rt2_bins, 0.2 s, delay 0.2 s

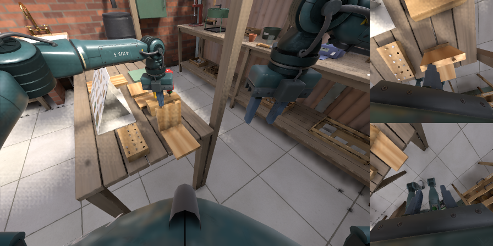R 355 -186 282, 0 1 -100, -1 -100 -1, 45. L 572 100 175, 1 -1 -100, 0 -100 1, 0. Base. Head 0 44. Camera 107 0 502, 72 0 -69, 0 -100 0

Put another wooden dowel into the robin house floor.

0 128 128 128 128 128 128 151 128 128 136 128 128 128 255 128 128 128 128 128
